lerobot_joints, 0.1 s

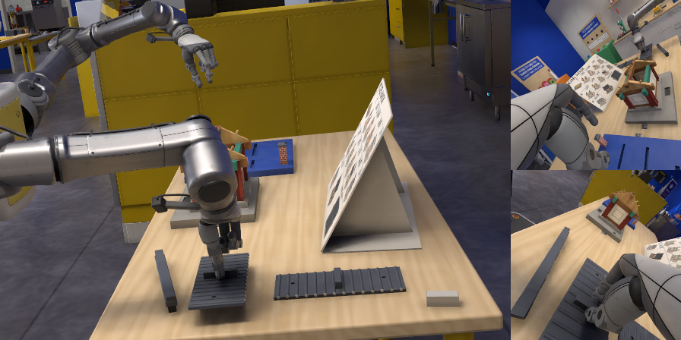R joints 65 83 -64 82 132 -78 -77, 594 -476 34, 0 0 -100, 7 100 0, 0, tips 17 38 134, 18 60 136, 7 47 74, -11 44 66. L joints 58 102 -37 110 135 -55 -31, 559 379 240, 16 -22 -96, -55 79 -28, 28, tips 14 -20 134, 17 -81 135, 7 -47 80, -11 -43 71. Torso joints 527. Base. Camera 670 -1641 536, 0 96 -27, 99 -3 -11
{"right_j1.pos": 65.2, "right_j2.pos": 83.2, "right_j3.pos": -64.0, "right_j4.pos": 81.6, "right_j5.pos": 132.5, "right_j6.pos": -77.8, "right_j7.pos": -77.5, "right_grip.pos": 0, "right_thumb_x.pos": 16.6, "right_thumb_y.pos": 38.4, "right_thumb_z.pos": 134.0, "right_index_x.pos": 17.8, "right_index_y.pos": 60.0, "right_index_z.pos": 136.0, "right_middle_x.pos": 6.6, "right_middle_y.pos": 46.9, "right_middle_z.pos": 74.4, "right_ring_x.pos": -10.9, "right_ring_y.pos": 43.6, "right_ring_z.pos": 65.8, "left_j1.pos": 57.8, "left_j2.pos": 101.8, "left_j3.pos": -37.1, "left_j4.pos": 109.9, "left_j5.pos": 135.1, "left_j6.pos": -55.0, "left_j7.pos": -31.2, "left_grip.pos": 27, "left_thumb_x.pos": 13.6, "left_thumb_y.pos": -20.2, "left_thumb_z.pos": 133.9, "left_index_x.pos": 16.5, "left_index_y.pos": -81.4, "left_index_z.pos": 135.3, "left_middle_x.pos": 6.9, "left_middle_y.pos": -47.0, "left_middle_z.pos": 80.2, "left_ring_x.pos": -10.8, "left_ring_y.pos": -43.4, "left_ring_z.pos": 71.4, "t1.pos": 526.7, "forward.pos": 0.0, "left.pos": 0.0, "turn_left.pos": 0.0}

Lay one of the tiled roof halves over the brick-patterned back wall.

{"right_j1.pos": 65.2, "right_j2.pos": 83.1, "right_j3.pos": -64.0, "right_j4.pos": 81.5, "right_j5.pos": 132.5, "right_j6.pos": -77.9, "right_j7.pos": -77.5, "right_grip.pos": 0, "right_thumb_x.pos": 19.8, "right_thumb_y.pos": 69.0, "right_thumb_z.pos": 120.6, "right_index_x.pos": 23.3, "right_index_y.pos": 28.5, "right_index_z.pos": 120.0, "right_middle_x.pos": 6.6, "right_middle_y.pos": 46.8, "right_middle_z.pos": 71.4, "right_ring_x.pos": -10.9, "right_ring_y.pos": 44.6, "right_ring_z.pos": 62.8, "left_j1.pos": 57.8, "left_j2.pos": 101.8, "left_j3.pos": -37.1, "left_j4.pos": 109.9, "left_j5.pos": 135.2, "left_j6.pos": -55.0, "left_j7.pos": -31.2, "left_grip.pos": 27, "left_thumb_x.pos": 13.5, "left_thumb_y.pos": -20.3, "left_thumb_z.pos": 133.9, "left_index_x.pos": 16.5, "left_index_y.pos": -81.3, "left_index_z.pos": 135.3, "left_middle_x.pos": 6.2, "left_middle_y.pos": -47.0, "left_middle_z.pos": 80.0, "left_ring_x.pos": -10.8, "left_ring_y.pos": -43.6, "left_ring_z.pos": 71.4, "t1.pos": 526.7, "forward.pos": 0.0, "left.pos": 0.0, "turn_left.pos": 0.0}
